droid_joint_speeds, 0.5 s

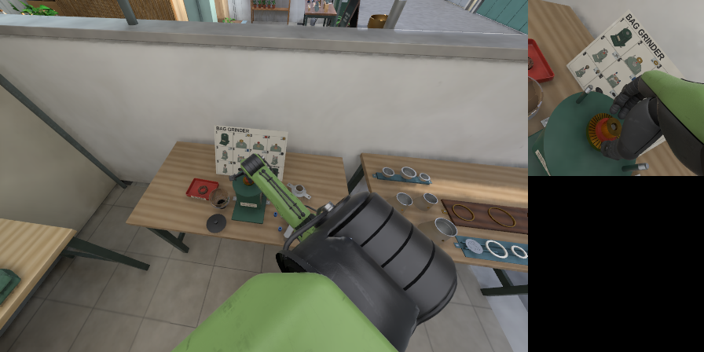R joints 9 18 98 -74 24, 527 -308 235, -2 -6 -100, 92 -39 1, 42, tips 15 18 124, 23 75 125, 7 75 125, -10 40 66. Torso joints 887. Base. Head -40 53. Camera 106 -48 893, 46 -38 -80, -64 -77 0

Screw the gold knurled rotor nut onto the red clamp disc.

[-0.01, -0.03, 0.02, 0.08, -0.54, 0.66, 0.000, 0.009, 0.000, 0.000, -0.007, 0.000, 0.000, -0.012, 0.000, 0.000, 0.000, 0.000, 0.000, 0.000, 0.000, 0.000, 0.00, 0.00]
